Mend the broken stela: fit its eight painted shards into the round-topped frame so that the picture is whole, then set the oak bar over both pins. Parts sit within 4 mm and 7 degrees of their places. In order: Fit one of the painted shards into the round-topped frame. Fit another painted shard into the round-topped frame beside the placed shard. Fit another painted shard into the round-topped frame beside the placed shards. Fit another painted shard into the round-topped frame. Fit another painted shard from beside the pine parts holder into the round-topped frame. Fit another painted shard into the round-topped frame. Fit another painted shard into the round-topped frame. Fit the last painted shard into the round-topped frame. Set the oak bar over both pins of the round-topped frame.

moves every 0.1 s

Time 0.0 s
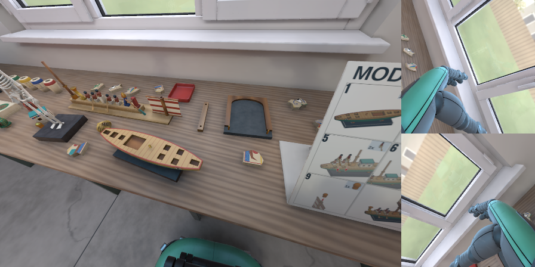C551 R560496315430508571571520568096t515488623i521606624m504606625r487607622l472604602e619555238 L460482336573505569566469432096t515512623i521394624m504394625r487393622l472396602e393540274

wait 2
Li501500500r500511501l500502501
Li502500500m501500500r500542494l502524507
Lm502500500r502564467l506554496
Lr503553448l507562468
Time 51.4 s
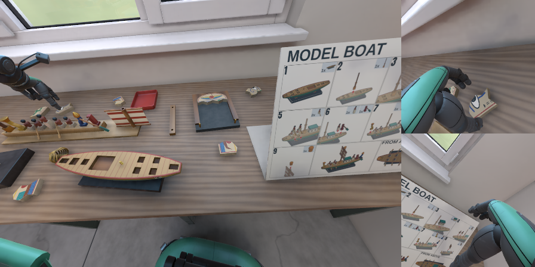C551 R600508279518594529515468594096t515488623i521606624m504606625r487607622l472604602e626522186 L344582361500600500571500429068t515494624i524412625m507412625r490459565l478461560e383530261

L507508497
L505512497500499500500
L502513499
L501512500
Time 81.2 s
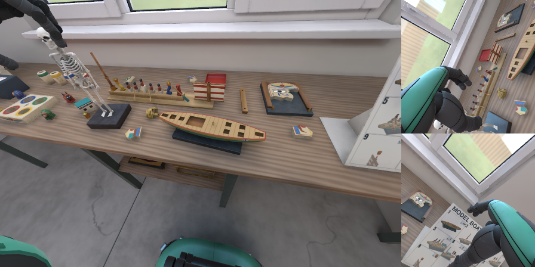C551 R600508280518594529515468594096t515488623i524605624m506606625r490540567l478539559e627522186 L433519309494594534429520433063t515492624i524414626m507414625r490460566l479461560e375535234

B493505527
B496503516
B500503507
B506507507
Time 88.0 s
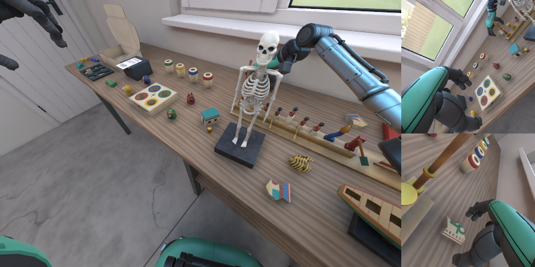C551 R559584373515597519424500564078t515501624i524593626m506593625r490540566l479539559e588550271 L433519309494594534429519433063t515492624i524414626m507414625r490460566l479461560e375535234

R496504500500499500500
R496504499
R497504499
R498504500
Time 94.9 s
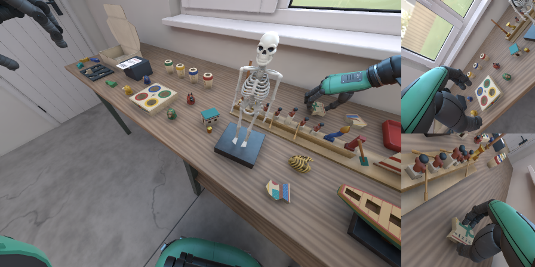C551 R603588342509597522409499541036t515520625i524569625m506572626r490543556l478541551e615556244 L433519309494594534429519433063t515492624i524414626m507414625r490460566l479461560e375535234

R500504499t500510498
R500503500t501511497i499497499m500492497
R500502500t501513497
R500502500i499496499m500491497
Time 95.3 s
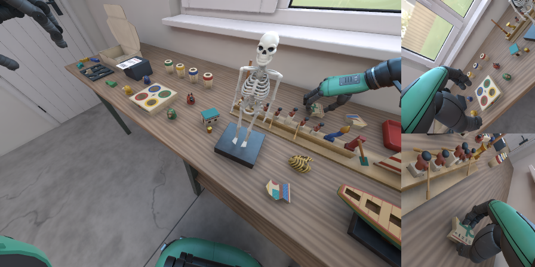C551 R603589342509597522409499541035t515520624i523569625m506572626r490543556l478541551e615557244 L433519309494594534429519433063t515492624i524414626m507414625r490460566l479461560e375535234

R500503500t500512498
R500503500
R500502500
R500502499
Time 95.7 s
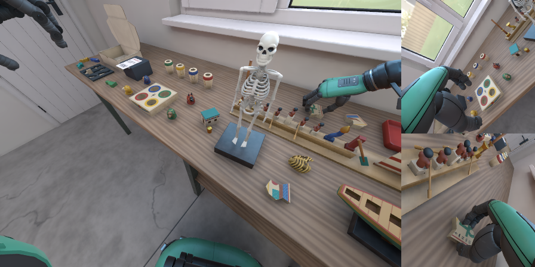C551 R603590342509597522409500541035t515520624i523569625m506572625r490543556l478541551e615558244 L433519309494594534429519433063t515492624i524414626m507414625r490460566l479461560e375535234

R500503499
R500502500
R500499500
hold
hold
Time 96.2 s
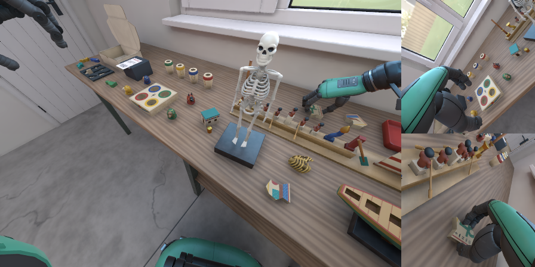C551 R603591342509597522409500541035t515520624i523569625m506572625r490543556l478541551e615558244 L433519309494594534429519433063t515492624i524414626m507414625r490460566l479461560e375535234

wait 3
Rt500510498i500498499m500493498
Rt500504500i500499500m500497500
R500498500t500499500i500501500m500501500
R500497500i500501500m500501500
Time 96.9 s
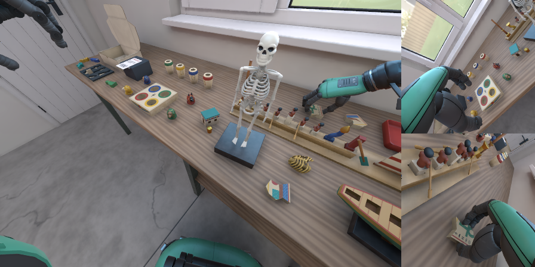C551 R603591342509597522409500541038t515519624i524570625m506573626r490543556l478541551e615558244 L433519309494594534429519433063t515492624i524414626m507414625r490460566l479461560e375535234

Rt500498500i500502500m500502500
Rt500498500i500503500m500502500
Rt500495500i500506500m500505500r500500501l500500501
Rt500497500i500506500r500498504l500499504
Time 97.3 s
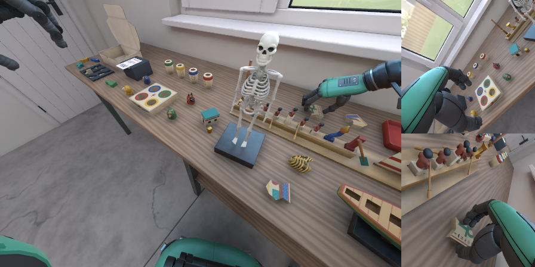C551 R603590342509597522409499541045t515516624i524574625m506577626r490543556l478541551e615558244 L433519309494594534429519433063t515492624i524414626m507414625r490460566l479461560e375535234

Ri500505500m500503499r500499503l501497504
R500499499r500498506l501499504
R500494499r500499505
R500488499r500500504l500500502
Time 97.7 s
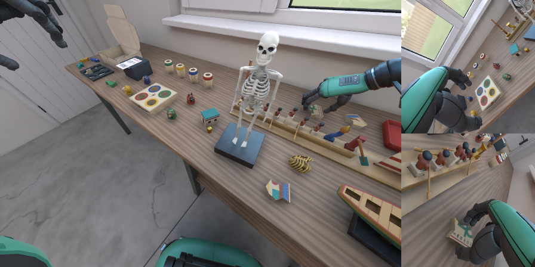C551 R603589342509597522409499541049t515515624i524578625m506579625r490540563l478540556e615557244 L433519309494594534429519433063t515492624i524414626m507414625r490460566l479461560e375535234

R500481500r500500502l500500502
R500475499501500500500r500500502
R499464496507500499500r500500502l501500502
R499455492513501497500r500500502
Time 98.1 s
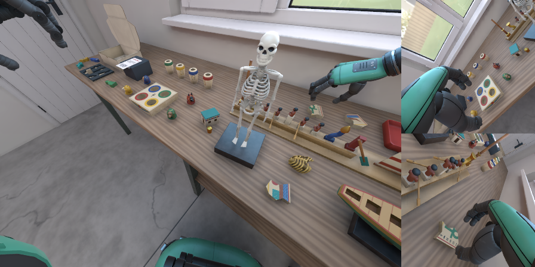C551 R603576341511595529409498541049t515515624i524578625m506579625r490541565l479540558e616554243 L433519309494594534429519433063t515492624i524414626m507414625r490460566l479461560e375535234

R499453483513502497500
R498456474510502498500l500500501
R497464466505501499500
R497472459500501500500e516484465
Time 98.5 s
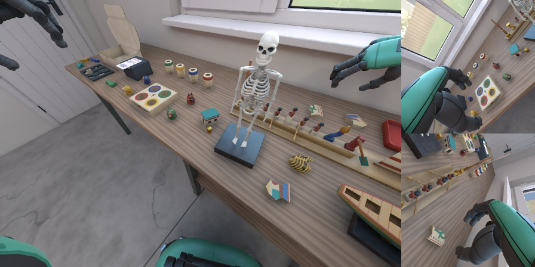C551 R602560332515590540410495543049t515515624i524578625m506579625r490541566l479539559e623551230 L433519309494594534429519433063t515492624i524414626m507414625r490460566l479461560e375535234

R498476455497502501500
R498477453497502501500
R497478453497502501500
R498477453496502501500
